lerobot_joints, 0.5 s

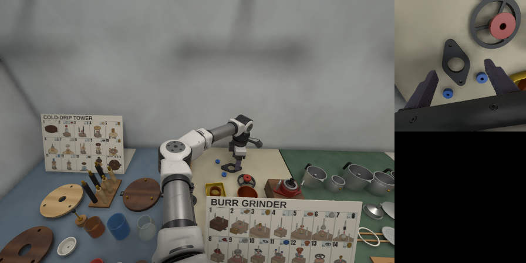R joints -20 87 98 67 90 81 42, 858 -148 848, 0 0 -100, -100 -2 0, 76. Torso joints 667. Base. Camera 257 6 1473, 80 5 -60, 6 -100 0
{"j1.pos": -20.0, "j2.pos": 87.0, "j3.pos": 97.9, "j4.pos": 67.1, "j5.pos": 89.8, "j6.pos": 81.4, "j7.pos": 41.5, "grip.pos": 69, "t1.pos": 667.3, "forward.pos": 0.0, "left.pos": 0.0, "turn_left.pos": 0.0}

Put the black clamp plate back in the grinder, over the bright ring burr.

{"j1.pos": -19.1, "j2.pos": 84.1, "j3.pos": 99.6, "j4.pos": 62.2, "j5.pos": 91.3, "j6.pos": 78.5, "j7.pos": 45.0, "grip.pos": 69, "t1.pos": 667.3, "forward.pos": -0.1, "left.pos": -0.1, "turn_left.pos": 0.0}
